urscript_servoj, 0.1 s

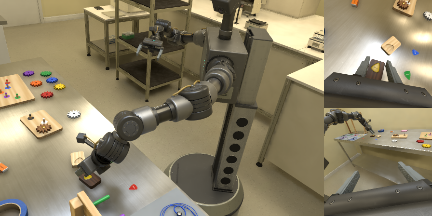R joints 58 49 -38 133 -53 7 -94, 437 -92 138, 16 93 -34, 99 -14 7, 110. L joints -51 109 31 52 -43 48 -119, 535 721 48, 56 -30 -78, -47 -88 0, 45. Torso joints 642. Camera 261 1402 763, 4 -84 -54, -99 -10 8
servoj([1.0053, 0.8572, -0.6564, 2.3270, -0.9254, 0.1166, -1.6487]) # right
rq_move(0) # right
servoj([-0.8904, 1.8996, 0.5413, 0.9141, -0.7578, 0.8460, -2.0731]) # left
rq_move(150) # left
set_torso([0.642])

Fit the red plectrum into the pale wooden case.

servoj([-0.8602, 1.8857, 0.5423, 0.9389, -0.7787, 0.8113, -2.0642]) # left
